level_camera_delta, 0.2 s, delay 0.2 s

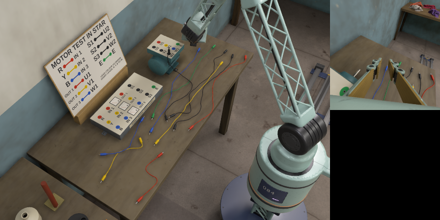R 164 1348 1575, 12 70 70, 99 0 -17, 27. Base. Camera 2281, 0 78 62, 100 1 0

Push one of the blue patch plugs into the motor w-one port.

R515556514501497500500 B500500500
